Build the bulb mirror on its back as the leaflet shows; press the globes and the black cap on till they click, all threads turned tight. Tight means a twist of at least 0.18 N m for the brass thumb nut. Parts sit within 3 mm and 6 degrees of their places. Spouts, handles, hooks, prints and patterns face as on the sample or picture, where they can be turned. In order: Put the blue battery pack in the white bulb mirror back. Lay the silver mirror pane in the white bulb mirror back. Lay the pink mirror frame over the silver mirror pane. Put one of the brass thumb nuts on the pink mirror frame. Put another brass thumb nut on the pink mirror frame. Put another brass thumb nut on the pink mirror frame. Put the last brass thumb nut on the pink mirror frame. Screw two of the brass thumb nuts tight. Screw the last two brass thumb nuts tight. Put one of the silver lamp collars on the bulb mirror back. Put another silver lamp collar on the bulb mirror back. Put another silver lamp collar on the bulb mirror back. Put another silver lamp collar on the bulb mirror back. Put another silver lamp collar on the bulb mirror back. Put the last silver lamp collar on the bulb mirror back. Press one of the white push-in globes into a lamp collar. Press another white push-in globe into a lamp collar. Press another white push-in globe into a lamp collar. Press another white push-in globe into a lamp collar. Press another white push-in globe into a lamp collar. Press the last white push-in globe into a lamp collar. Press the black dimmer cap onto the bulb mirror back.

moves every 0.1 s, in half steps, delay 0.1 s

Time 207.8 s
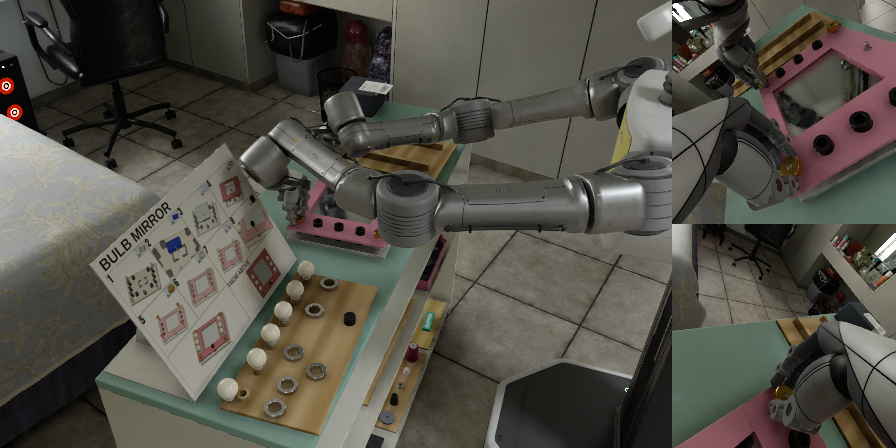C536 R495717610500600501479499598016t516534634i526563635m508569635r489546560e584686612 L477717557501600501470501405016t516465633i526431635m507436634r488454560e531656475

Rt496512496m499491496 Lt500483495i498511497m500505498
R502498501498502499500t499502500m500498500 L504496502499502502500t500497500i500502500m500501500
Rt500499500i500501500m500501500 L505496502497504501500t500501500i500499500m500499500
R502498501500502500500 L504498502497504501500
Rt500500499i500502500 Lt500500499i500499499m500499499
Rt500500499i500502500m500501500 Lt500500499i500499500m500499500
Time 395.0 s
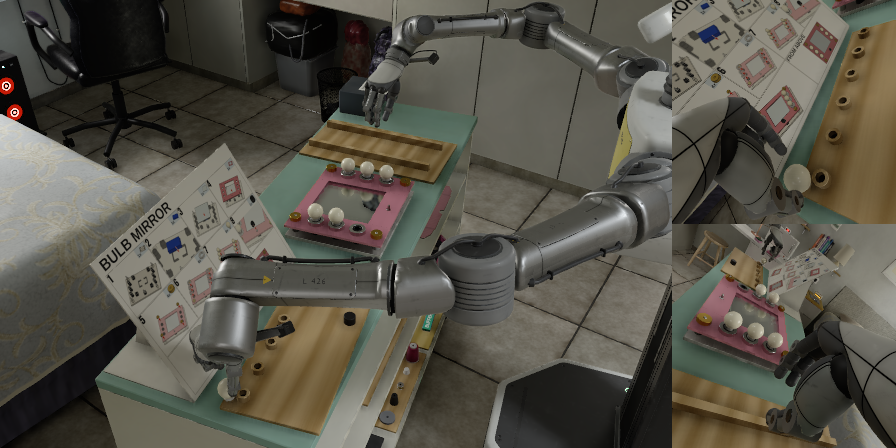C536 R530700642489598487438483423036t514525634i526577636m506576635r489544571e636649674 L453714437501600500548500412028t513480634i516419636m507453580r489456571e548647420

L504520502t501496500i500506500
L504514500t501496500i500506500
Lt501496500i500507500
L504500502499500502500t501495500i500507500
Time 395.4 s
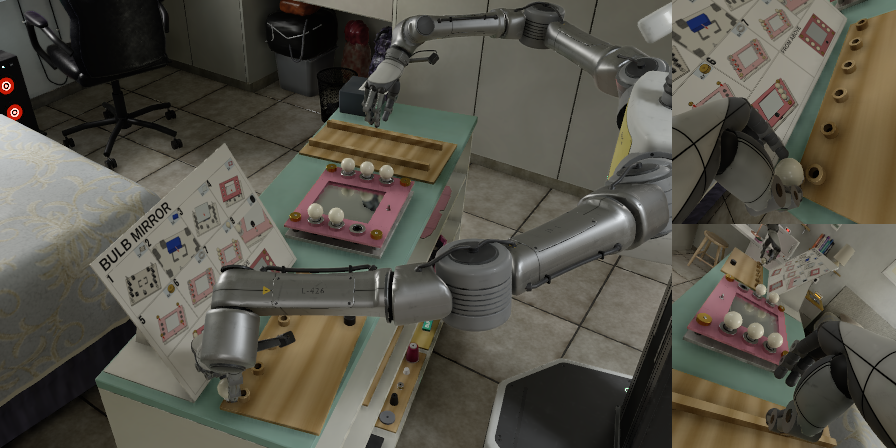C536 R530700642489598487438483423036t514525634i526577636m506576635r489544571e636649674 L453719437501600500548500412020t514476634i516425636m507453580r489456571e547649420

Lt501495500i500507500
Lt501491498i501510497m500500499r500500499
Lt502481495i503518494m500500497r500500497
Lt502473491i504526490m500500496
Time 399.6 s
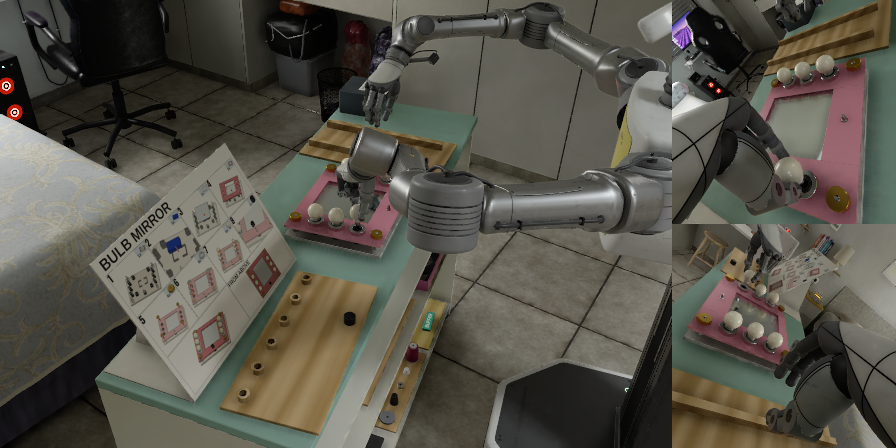C536 R530700642489598487438483423036t514525634i526577636m506576635r489544571e636649674 L512707548500600500533500405017t515473634i516429636m507451567r489454561e539634440

Lt501474492
L502500496t501474492
Lt501474492
Lt501474492
Lt501474492
L501504498t501474492
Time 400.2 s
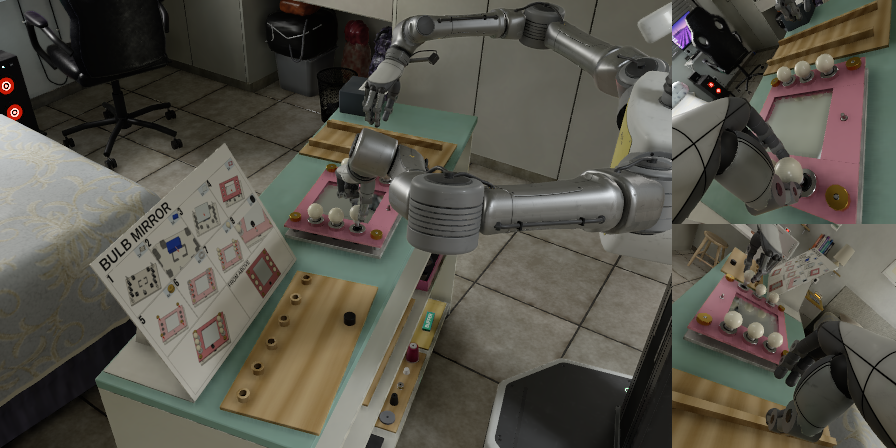C536 R530700642489598487438483423036t514525634i526577636m506576635r489544571e636649674 L512707548500600500533500405017t515473634i516429636m507451567r489454561e539634440

L502512496t501474492
L502518496t501474492
L501520498t500474492
L503514499t500474492
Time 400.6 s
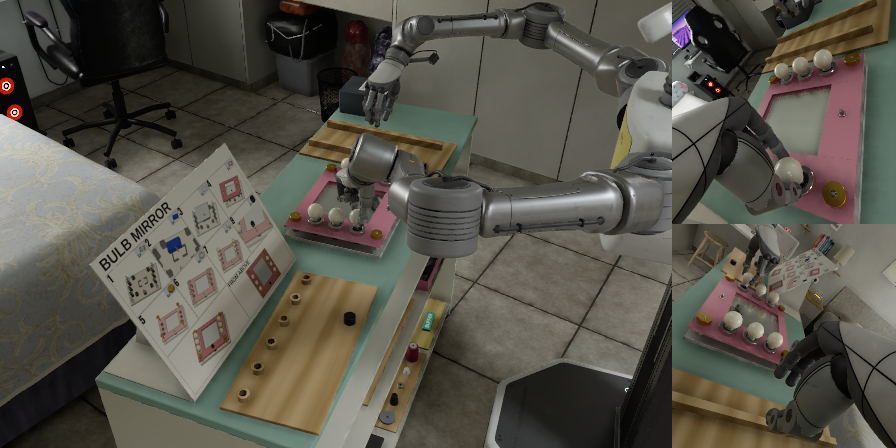C536 R530700642489598487438483423036t514525634i526577636m506576635r489544571e636649674 L512710548500600500533500405017t515473634i516429636m507451567r489454561e538635440

L503506499t500474492
Lt500474492
Lt500474492
Lt500480494i504521493
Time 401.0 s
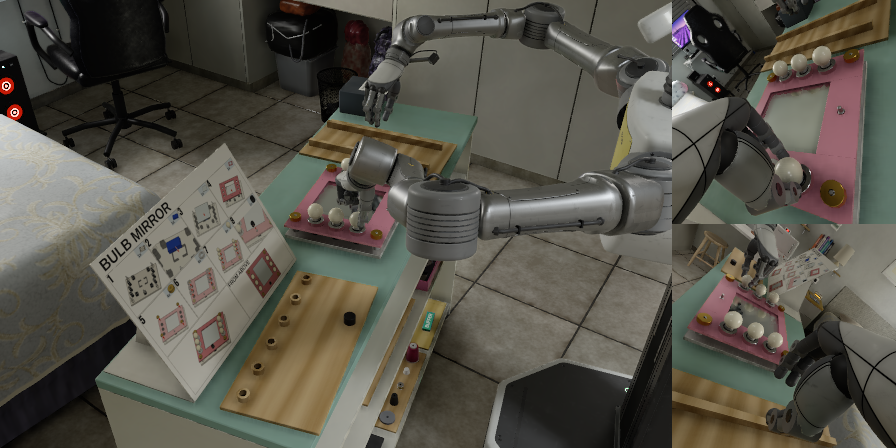C536 R530700642489598487438483423036t514525634i526577636m506576635r489544571e636649674 L512711548500600500533500405017t515473634i516429636m507451567r489454561e538637440

L503498499500502500500t500493499i501507499
Lt500501500i499500500
Li499499500
L501500498
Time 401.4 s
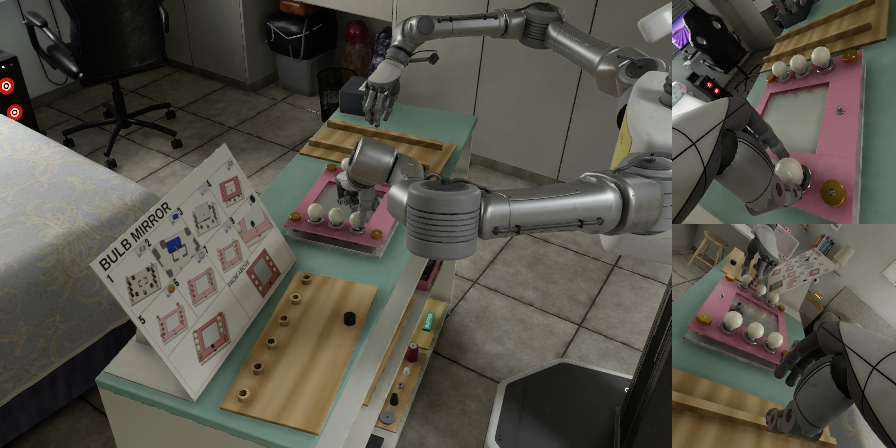C536 R530700642489598487438483423036t514525634i526577636m506576635r489544571e636649674 L512711548500600500532500405019t514475634i516428636m507451567r489454561e538637440

L501500498500502500500t500500499i500499500
L501498498t499502500i500497500
L503486499t499506500i500492500m500501503r500501503
L502472501502498501500i500493499m500502507r500501506
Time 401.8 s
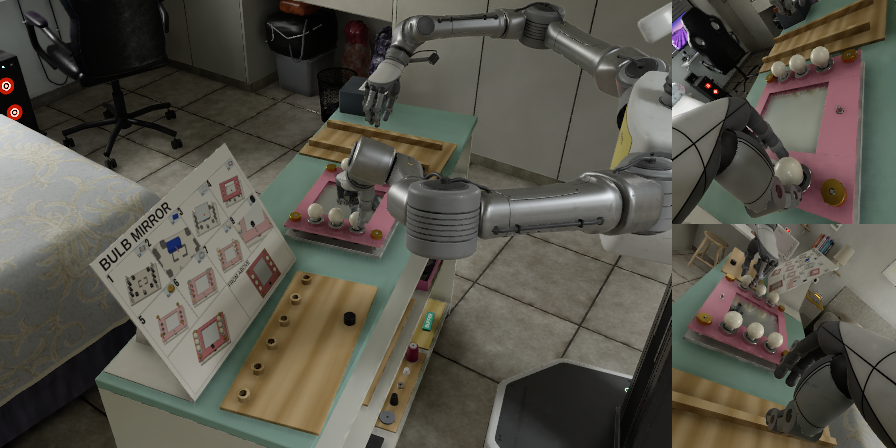C536 R530700642489598487438483423036t514525634i526577636m506576635r489544571e636649674 L512711548500600500531500405021t514476634i516426636m507451567r489454561e538636440

L499460506t500502500i501496499m500501509r500503507e501478507
L498458514500498500500t500499500m500501508r500501506e498472519
L492472532i500501500m500500506r500501505
L490490542
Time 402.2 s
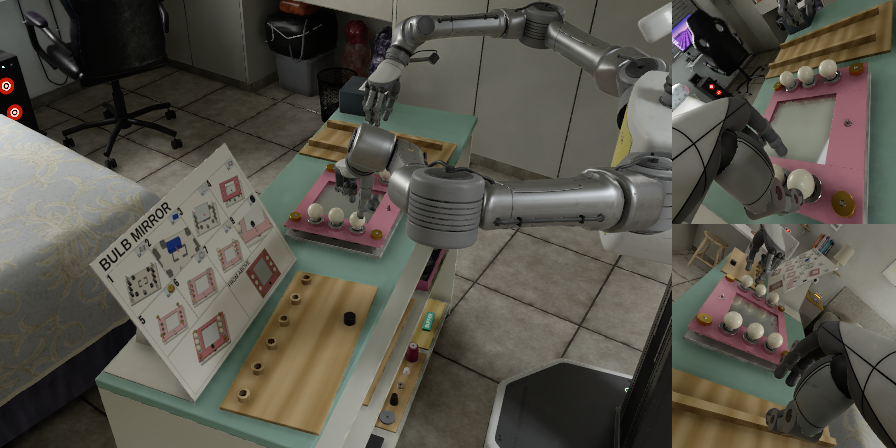C536 R530699642489598487438483423036t514525634i526577636m506576635r489544571e636649674 L511703550500600500532500405027t514479634i517420635m507453577r489457569e539632441

L490504531
L497508512
L501512498
L504514495
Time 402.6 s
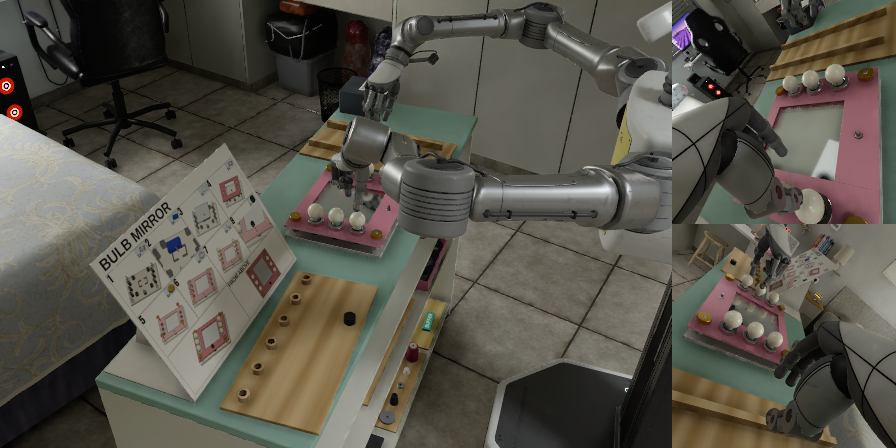C536 R530700642489598487438483423036t514525634i526577636m506576635r489544571e636649674 L509704555500600500532500405026t514479634i516420635m507453580r489457571e536632447

L503518497
L503526499
L501532498500500500500
L500538496
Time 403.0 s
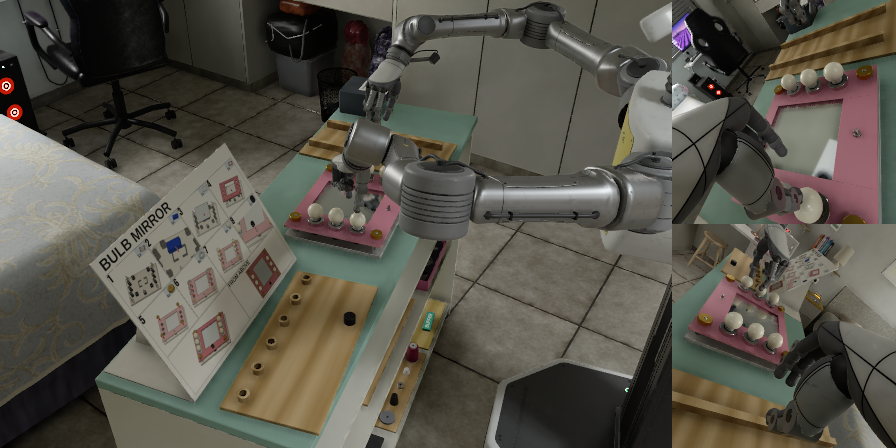C536 R530699642488598487438482423036t514525634i526577636m506576635r489544571e636649674 L510705555500600500532500405025t514478634i516420635m507453580r489457571e536634447

L500538496
hold
L501524494t500499502
L501510494
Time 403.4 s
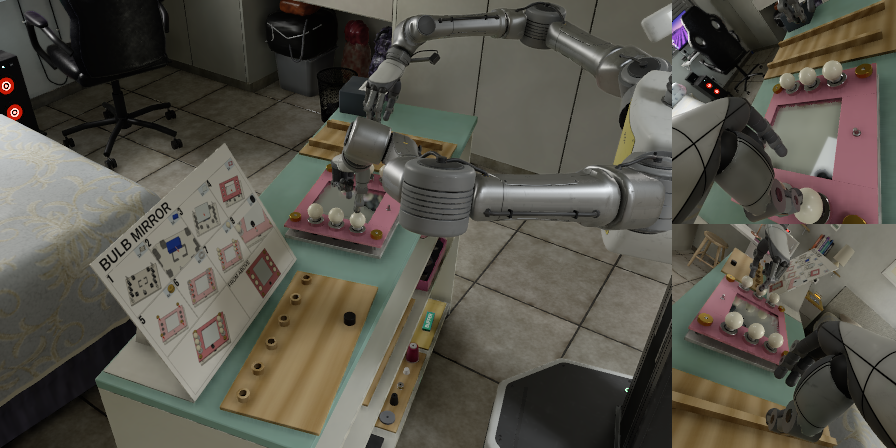C536 R530700642489598487438482423036t514525634i526577636m506576635r489544571e635650673 L510706556500600498532498405026t514479633i516420635m507453580r489457571e536633449

L501500494
L501492494
L502490495
L503492497
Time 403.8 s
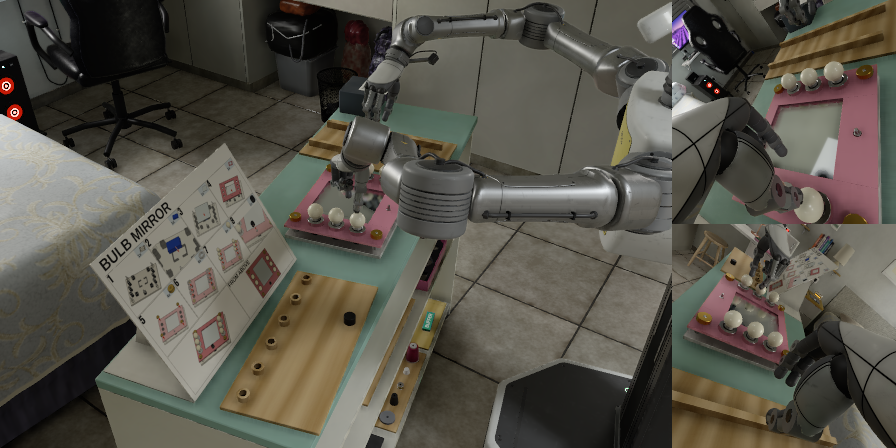C536 R529700642489598487438483423036t514525634i526577636m506576635r489544571e636650673 L509705555500600499532499405025t514478635i516420635m507453580r489457571e536633447

Lt500500499
hold
L502498496t500501499
L501494478500498500500i500499500
L500490456e513486471
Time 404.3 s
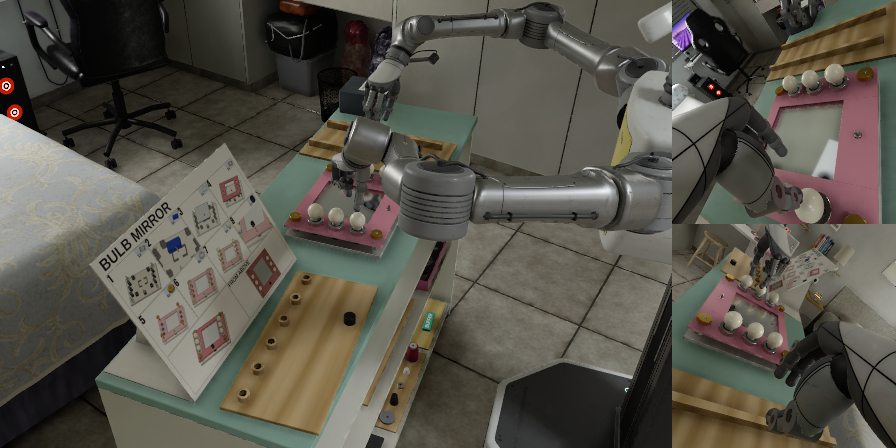C536 R530700642489598487438483423036t514525634i526577636m506576635r489544571e636649674 L509704555500600500532500405025t514478634i516420635m507453580r489457571e536633446

L499490429500496500500t500501500
L498492411500494500500
L496498397500492500500
L496502393500492500500
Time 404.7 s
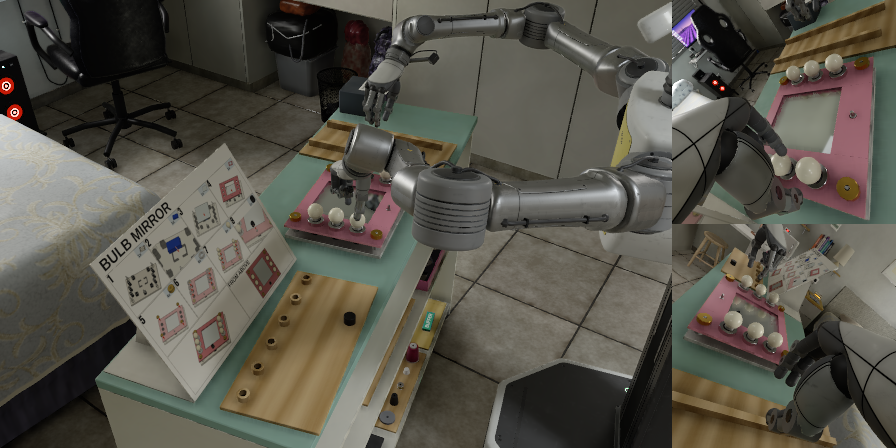C536 R530700642489598487438482423036t514525634i526577636m506576635r489544571e636649674 L509703542500600500535500406027t514479634i516419635m507453580r489457571e541630435

L497504391500494500500
L497506391500494500500e551490431
L496510393498492499500e554486434
L496512393498492499500
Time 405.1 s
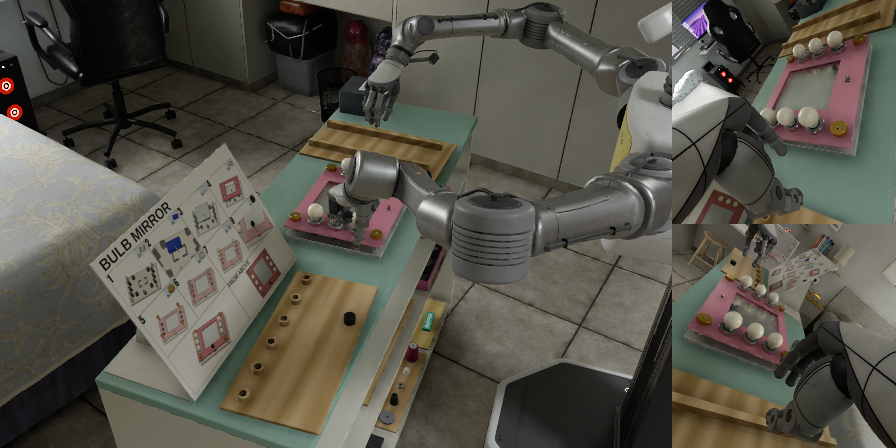C536 R530700642489598487438483423036t514525634i526577636m506576635r489544571e636649674 L508704520499600501540501408027t514479634i516419635m507453580r489457571e552629418

L498518394498492499500
L497524395498494499500
L497534404500494500500
L497540420500494500500
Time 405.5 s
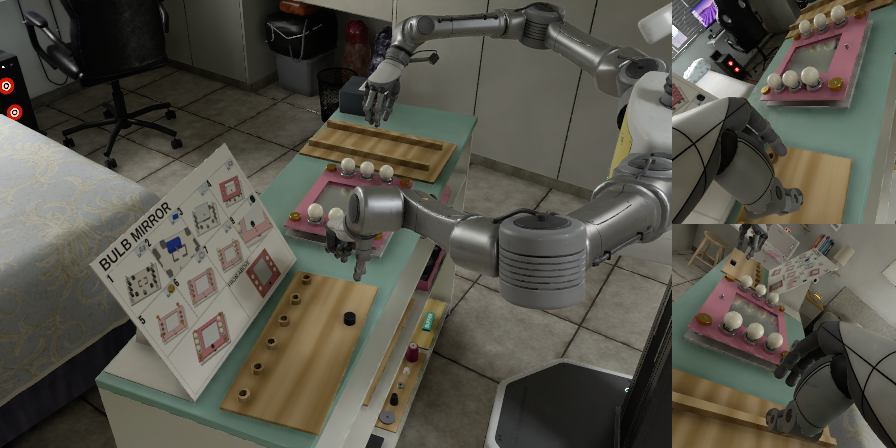C536 R530700642489598487438483423036t514525634i526577636m506576635r489544571e636650674 L507707498500600500545500411027t514479634i516419635m507453580r489457571e564629405

L501542445498494499500
L500538471498496499500
L500524489
hold
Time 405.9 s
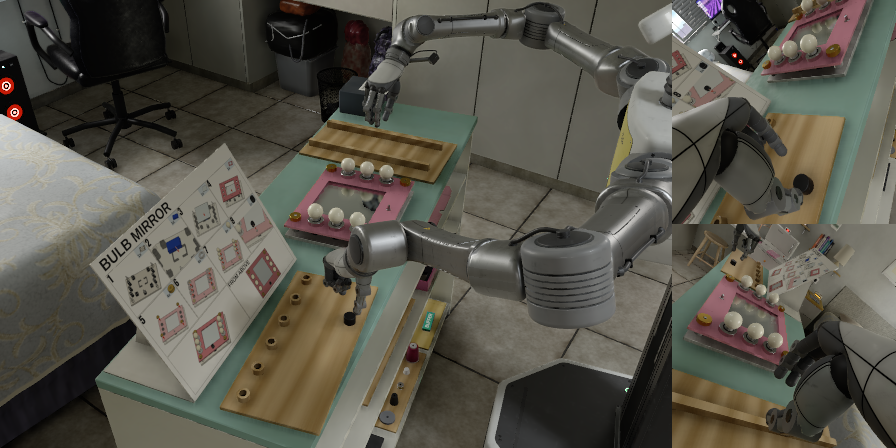C536 R530699642489598487438483423036t514525634i526577636m506576635r489544571e636650673 L506715485500600500548500412027t514479634i516419635m507453580r489457571e569630400

hold
L504498502
hold
hold
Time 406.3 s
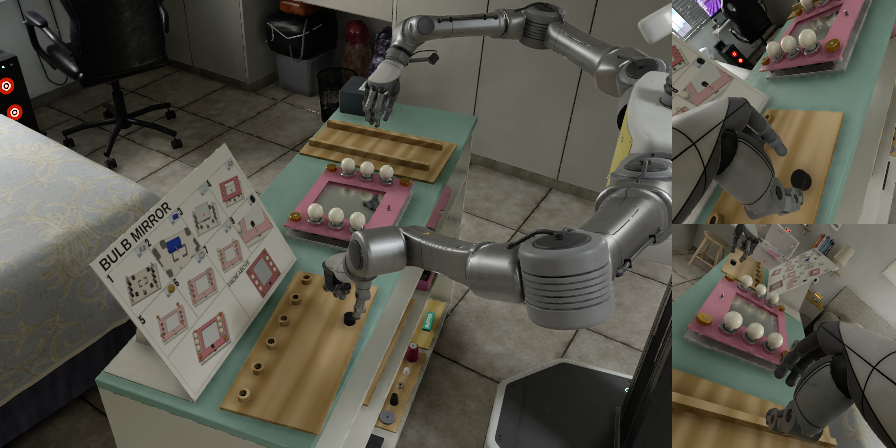C536 R530700642489598487438483423036t514525634i526577636m506576635r489544571e636650673 L506717485500600500548500412027t514479634i516419635m507453580r489457571e569631400

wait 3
L504498502
hold
L502498501
hold
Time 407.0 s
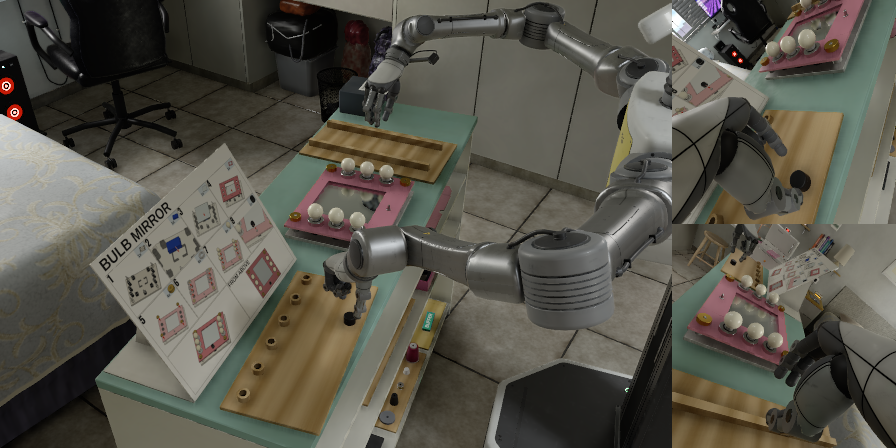C536 R530700642489598487438483423036t514525634i526577636m506576635r489544571e636650673 L506717485500600500548500412027t514479634i516419635m507453580r489457571e569631400

hold
L503508499t500497500i500503500
L503520499t501495500i500505500
L501528498
L501526498t501496500i500505500
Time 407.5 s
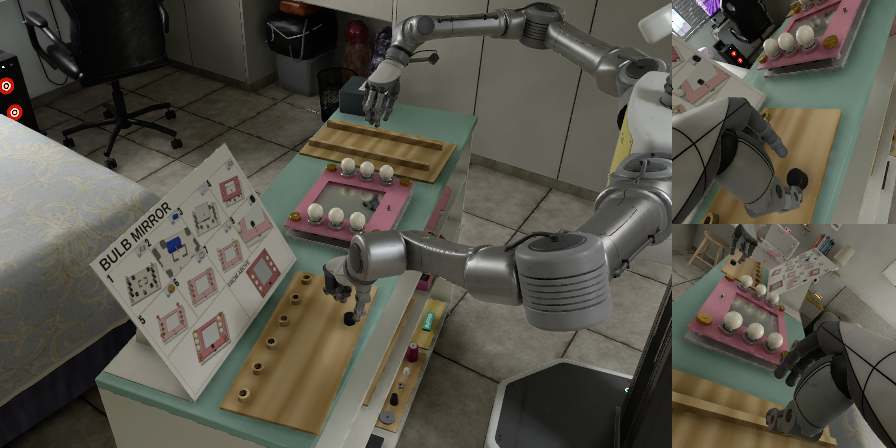C536 R530700642489598487438483423036t514525634i526577636m506576635r489544571e636650673 L506719485500600500548500412023t514477634i516422635m507453580r489457571e568632401

L501522498t501497500i500505500
L503516499t501497500i500505500
Lt501497500i500505500
Lt500497500i500505500
